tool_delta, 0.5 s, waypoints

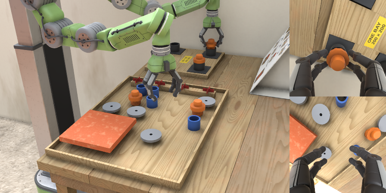R 36 562 1111, 1 100 0, 94 -1 33, 61, tips 19 -38 147, 18 38 147, -18 38 147, -18 -38 147. L 322 629 1801, 0 100 0, -99 0 12, 52, tips 19 34 146, 18 -34 146, -18 -34 146, -18 34 146. Base. Camera 1515, -2 46 89, 100 5 0

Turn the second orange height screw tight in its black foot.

R500500500500500500501i500501500m500500500r500500500 L500500500500500480478t500495500i500505501m500506500r500495500 B500500500
